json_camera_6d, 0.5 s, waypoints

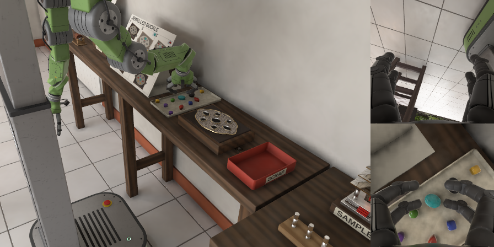R -16 -152 1483, -4 43 90, 100 1 4, 38, tips 18 -27 131, 18 27 130, -18 27 130, -18 -27 130. L -678 11 1613, -36 85 39, 72 52 -46, 126, tips 18 74 147, 18 -74 147, -18 -74 147, -18 74 147. Base. Camera 1478, 3 -85 -53
{"right": {"position": [-0.016, -0.152, 1.483], "rotation": [-0.008, -0.902, 0.431, 0.999, 0.009, 0.038], "gripper": 0.038, "thumb": [0.018, -0.027, 0.131], "index": [0.018, 0.027, 0.130], "middle": [-0.018, 0.027, 0.130], "ring": [-0.018, -0.027, 0.130]}, "left": {"position": [-0.678, 0.011, 1.613], "rotation": [0.594, -0.112, 0.797, 0.719, 0.518, -0.463], "gripper": 0.126, "thumb": [0.018, 0.074, 0.147], "index": [0.018, -0.074, 0.147], "middle": [-0.018, -0.074, 0.147], "ring": [-0.018, 0.074, 0.147]}, "base": [0.000, 0.000, 0.000]}

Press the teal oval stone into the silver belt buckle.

{"right": {"position": [-0.016, -0.136, 1.493], "rotation": [-0.003, -0.904, 0.428, 0.999, 0.016, 0.041], "gripper": 0.039, "thumb": [0.018, -0.028, 0.130], "index": [0.018, 0.027, 0.130], "middle": [-0.018, 0.027, 0.130], "ring": [-0.018, -0.027, 0.130]}, "left": {"position": [-0.678, 0.011, 1.612], "rotation": [0.600, -0.109, 0.792, 0.713, 0.522, -0.468], "gripper": 0.126, "thumb": [0.018, 0.074, 0.147], "index": [0.018, -0.074, 0.147], "middle": [-0.018, -0.074, 0.147], "ring": [-0.018, 0.074, 0.147]}, "base": [0.000, 0.001, 0.000]}
